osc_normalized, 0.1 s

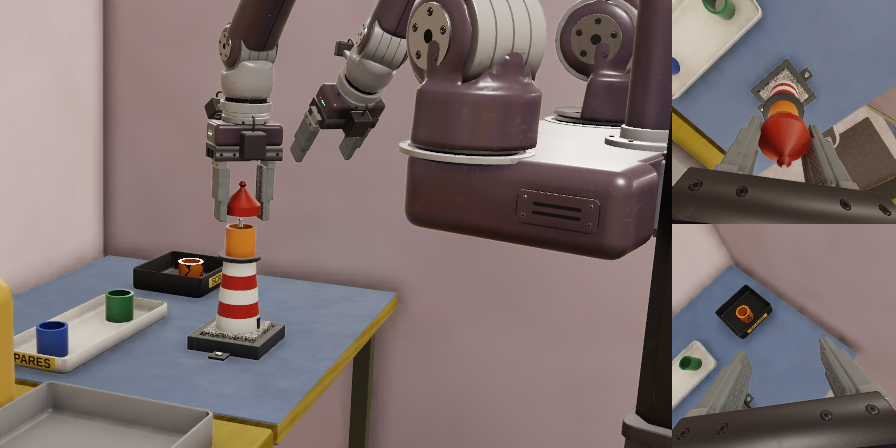R 490 -207 258, 60 -26 -76, -41 -91 0, 78. L 483 -1 192, 1 0 -100, -55 -83 -1, 50. Base. Camera -335 1033 467, 53 -82 -21, -84 -55 5

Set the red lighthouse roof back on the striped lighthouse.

[0.000, 0.000, 0.000, 0.000, 0.000, 0.000, -0.67, 0.002, 0.001, -0.015, 0.000, 0.000, 0.000, 0.15, 0.000, 0.000, 0.000]
